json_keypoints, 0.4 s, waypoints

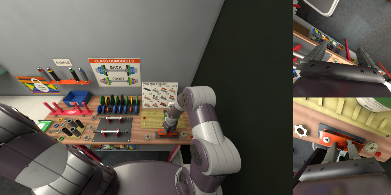R 379 -166 825, 1 0 -100, 49 -87 0, 35. L 166 402 903, 0 -1 -100, -42 91 0, 94. Base. Camera 23 1 1535, 71 0 -70, 0 -100 0
{"right": {"points": [378.4, -165.9, 945.4, 365.7, -141.7, 825.3, 393.0, -189.8, 825.4]}, "left": {"points": [166.0, 402.3, 1022.7, 141.8, 453.4, 902.5, 189.9, 350.0, 902.9]}, "base": [0.0, 0.0, 0.000]}

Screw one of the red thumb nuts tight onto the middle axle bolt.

{"right": {"points": [378.7, -166.3, 945.3, 352.0, -159.7, 825.3, 406.0, -171.7, 825.3]}, "left": {"points": [166.2, 402.3, 1022.7, 142.0, 453.4, 902.4, 190.1, 350.0, 902.9]}, "base": [-0.2, 0.0, 0.000]}
